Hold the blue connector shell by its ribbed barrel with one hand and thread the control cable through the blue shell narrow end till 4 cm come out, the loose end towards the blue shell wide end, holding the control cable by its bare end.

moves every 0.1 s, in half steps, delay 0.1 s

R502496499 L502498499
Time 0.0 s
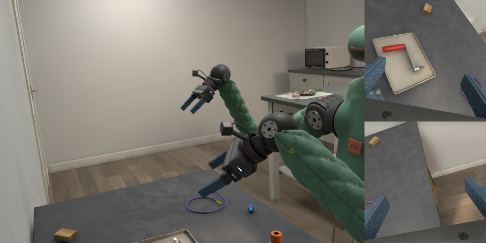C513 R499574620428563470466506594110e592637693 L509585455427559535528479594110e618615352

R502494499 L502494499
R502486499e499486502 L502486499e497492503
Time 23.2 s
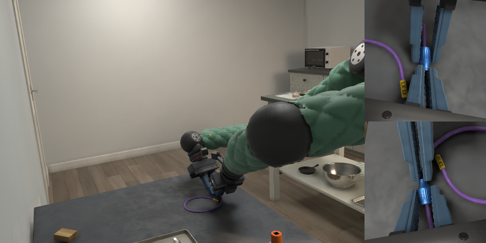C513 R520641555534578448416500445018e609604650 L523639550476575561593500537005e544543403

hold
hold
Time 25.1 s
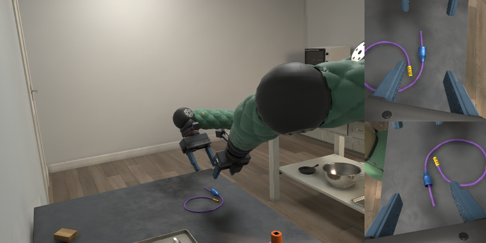C513 R514618564534578448416500445070e605596654 L527617540476575561593500537070e547525390

R502496499
hold
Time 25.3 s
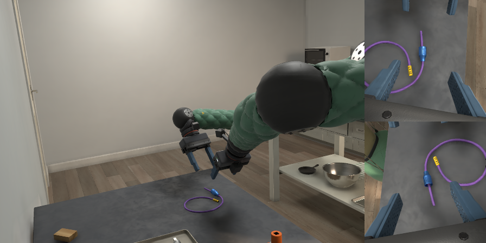C513 R514619564534578448416500445070e605596654 L527617540476575561593500537070e547525390

hold
hold
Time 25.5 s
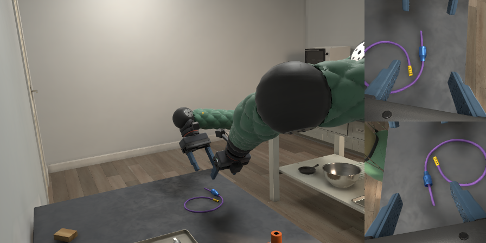C513 R514618564534578448416500445070e605596654 L527617540476575561593500537070e547525390

hold
hold
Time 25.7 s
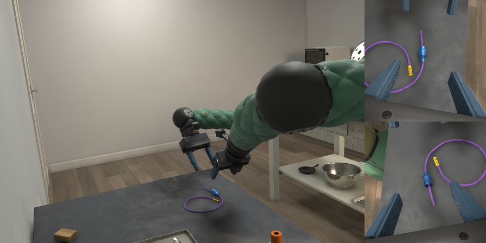C513 R514618564534578448416500445070e605596654 L527617540476575561593500537070e547525390

hold
hold
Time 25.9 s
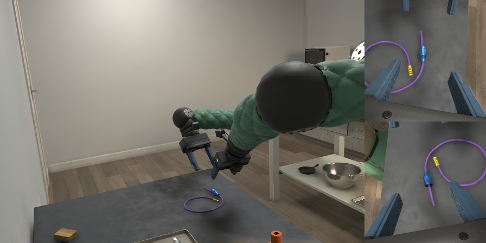C513 R514618564534578448416500445070e605596654 L527617540476575561593500537070e547525390

done
